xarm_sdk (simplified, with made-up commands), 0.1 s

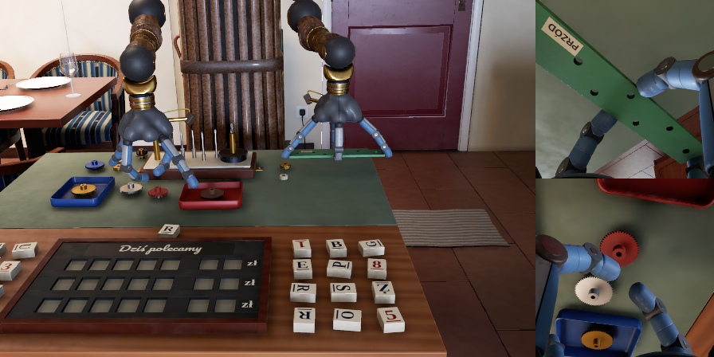R 675 -182 816, 1 1 -100, 79 -62 0, 21, tips 0 -20 163, 146 0 158, 0 20 163, -143 0 160. L 544 296 804, 0 0 -100, -100 8 0, 35, tips 0 30 163, 139 0 164, 0 -25 163, -137 0 164. Base. Camera 2003 87 1337, -93 1 -37, 3 100 -3
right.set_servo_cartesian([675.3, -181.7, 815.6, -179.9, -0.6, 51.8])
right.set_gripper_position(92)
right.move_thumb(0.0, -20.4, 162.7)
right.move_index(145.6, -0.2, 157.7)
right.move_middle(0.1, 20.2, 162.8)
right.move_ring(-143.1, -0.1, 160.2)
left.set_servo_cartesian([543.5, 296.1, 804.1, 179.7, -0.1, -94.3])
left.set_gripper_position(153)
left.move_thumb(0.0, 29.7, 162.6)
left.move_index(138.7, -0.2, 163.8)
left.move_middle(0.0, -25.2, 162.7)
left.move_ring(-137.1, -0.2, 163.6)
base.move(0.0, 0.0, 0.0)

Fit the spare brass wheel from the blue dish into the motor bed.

right.set_servo_cartesian([665.6, -236.5, 814.9, -180.1, 0.0, 56.2])
right.move_thumb(0.0, -20.3, 162.7)
right.move_middle(0.1, 20.3, 162.8)
right.move_ring(-147.0, -0.1, 156.3)
left.set_servo_cartesian([543.5, 296.2, 804.5, 179.7, 0.0, -94.3])
left.set_gripper_position(88)
left.move_thumb(0.0, 14.6, 152.6)
left.move_index(130.8, -0.3, 169.6)
left.move_middle(0.6, -0.2, 143.7)
left.move_ring(-129.8, 0.0, 168.8)
base.move(0.1, 0.1, 0.0)
